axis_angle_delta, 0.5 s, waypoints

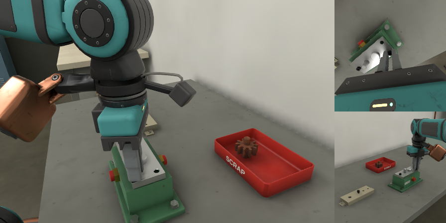R 381 -353 90, 0 -1 -100, -57 -82 1, 11. Camera 279 -635 323, 47 78 -42, 84 -54 -7

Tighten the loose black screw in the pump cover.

position: 0.0 0.0 0.0; rotation: 0.05 0.07 -1.00 0.8; gripper: 2.6
